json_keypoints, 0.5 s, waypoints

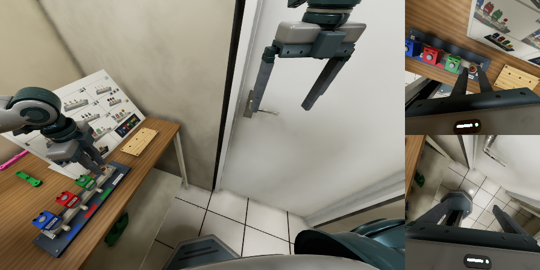R 391 -267 315, 0 0 -100, -12 -99 0, 128. L 456 311 78, 0 0 -100, 100 0 0, 28. Base. Camera 133 -14 512, 69 -12 -72, -18 -98 0
{"right": {"points": [391.2, -267.0, 435.4, 400.3, -194.0, 315.1, 382.5, -340.9, 315.6]}, "left": {"points": [456.4, 310.0, 197.5, 480.1, 310.7, 77.5, 432.4, 310.5, 77.6]}, "base": [0.0, 0.0, 0.000]}

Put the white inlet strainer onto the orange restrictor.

{"right": {"points": [391.3, -266.7, 435.4, 399.2, -193.6, 315.2, 383.5, -340.8, 315.7]}, "left": {"points": [409.9, 372.2, 256.8, 428.7, 376.7, 136.8, 390.9, 368.5, 136.8]}, "base": [0.5, 0.3, 0.000]}
